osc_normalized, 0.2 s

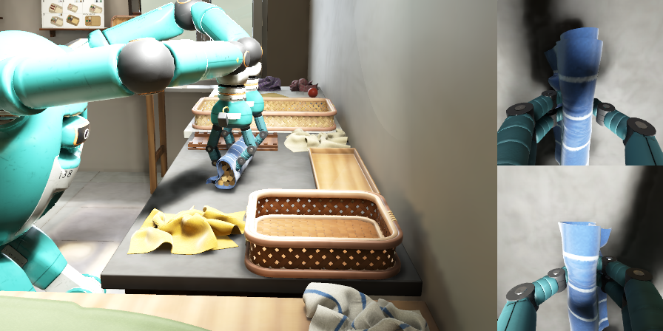R 519 -63 47, -2 0 -100, -99 13 2, 11, tips 0 -13 143, 12 15 145, -12 15 146. L 541 89 47, -2 0 -100, 99 -14 -2, 18, tips 0 17 145, 12 -18 146, -12 -18 147. Base. Camera 609 -1269 391, -4 96 -27, 100 4 0

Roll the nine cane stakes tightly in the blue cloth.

[0.001, 0.000, 0.036, 0.000, 0.000, 0.000, 1.00, 0.000, 0.000, 0.000, 0.000, -0.009, -0.004, 0.000, 0.000, 0.000, 0.000, 0.000, 0.037, 0.000, 0.000, 0.000, 0.95, 0.000, 0.013, 0.006, 0.000, 0.000, 0.000, 0.000, 0.000, 0.000, 0.000, 0.000, 0.000]
